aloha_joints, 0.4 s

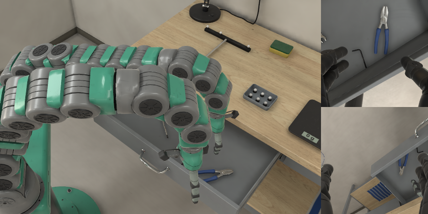R joints 1 8 11 17 -19 30 -102, 585 -367 365, 0 0 -100, -4 100 0, 126, tips 0 -75 146, 12 74 147, -12 74 147. L joints -20 25 -5 0 3 35 121, 744 -157 208, 4 -2 -100, 1 -100 2, 82, tips 0 50 146, 12 -49 147, -12 -49 147. Camera 395 -847 1236, 14 64 -75, 98 -20 2
[-0.344, 0.431, -0.095, -0.004, 0.052, 0.606, 2.118, 0.65, 0.000, 0.050, 0.146, 0.012, -0.049, 0.147, -0.012, -0.049, 0.147, 0.016, 0.135, 0.185, 0.288, -0.339, 0.520, -1.772, 1.00, 0.000, -0.075, 0.146, 0.012, 0.074, 0.147, -0.012, 0.074, 0.147]

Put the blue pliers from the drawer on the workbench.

[-0.365, 0.478, -0.102, -0.011, 0.021, 0.560, 2.140, 0.65, 0.000, 0.050, 0.146, 0.012, -0.049, 0.147, -0.012, -0.049, 0.147, 0.015, 0.135, 0.185, 0.288, -0.339, 0.520, -1.772, 1.00, 0.000, -0.075, 0.146, 0.012, 0.074, 0.147, -0.012, 0.074, 0.147]
